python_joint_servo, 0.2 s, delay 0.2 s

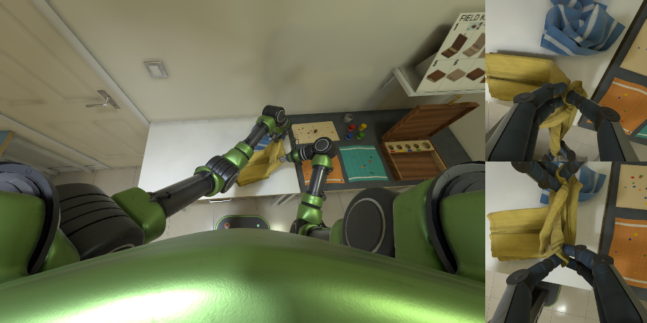R joints 19 -6 111 48 -110 60, 456 -234 987, 35 13 -93, 31 -95 -2, 0, tips 0 -11 143, 12 2 146, -12 4 145. L joints -37 35 58 24 -62 139, 575 -196 986, 0 2 -100, 31 -95 -2, 0, tips 0 7 144, 12 -7 146, -12 -6 147. Torso joints 778. Base. Head 0 66. Camera 93 -2 1760, 40 0 -91, 0 -100 0
right.servo_j([0.327, -0.113, 1.944, 0.832, -1.915, 1.053])
right.gripper.move(0.000)
right.move_thumb(0.000, -0.011, 0.143)
right.move_index(0.012, 0.002, 0.146)
right.move_middle(-0.012, 0.004, 0.145)
left.servo_j([-0.642, 0.607, 1.012, 0.424, -1.076, 2.424])
left.gripper.move(0.000)
left.move_thumb(0.000, 0.007, 0.144)
left.move_index(0.012, -0.007, 0.146)
left.move_middle(-0.012, -0.006, 0.147)
torso.move(0.778)
base.move(0.000, 0.000, 0.000)
head.move(-0.001, 1.152)

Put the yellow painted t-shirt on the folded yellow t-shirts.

right.servo_j([0.187, -0.166, 1.970, 0.698, -1.805, 1.102])
right.gripper.move(0.001)
right.move_thumb(0.000, 0.011, 0.131)
right.move_index(0.012, -0.017, 0.134)
right.move_middle(-0.012, -0.014, 0.135)
left.servo_j([-0.592, 0.477, 1.151, 0.530, -1.028, 2.334])
left.move_thumb(0.000, -0.017, 0.129)
left.move_index(0.012, 0.011, 0.136)
left.move_middle(-0.012, 0.016, 0.135)
